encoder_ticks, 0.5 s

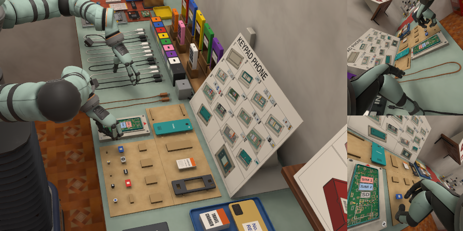R joints 125 68 -111 138 -149 111 -72, 459 -222 45, 4 -2 -100, 68 -73 4, 9, tips 15 24 90, 15 55 92, 6 37 63. L joints 84 51 -52 108 96 -79 40, 546 36 72, 0 0 -100, -57 82 0, 81, tips 13 10 103, 18 -89 104, 3 -90 105. Torso joints 126. Base. Camera 396 -1106 922, 21 71 -67, 97 -25 4
3468,2820,781,3616,351,3307,1229,9,15,24,90,15,55,92,6,37,63,3003,2627,1452,3272,3138,1144,2502,81,13,10,103,18,-89,104,3,-90,105,126,0,0,2048

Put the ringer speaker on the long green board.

3457,3016,731,3657,275,3076,1027,9,15,23,90,15,54,91,6,37,63,3003,2626,1452,3272,3138,1144,2503,81,13,10,103,18,-89,104,3,-90,105,126,0,0,2048
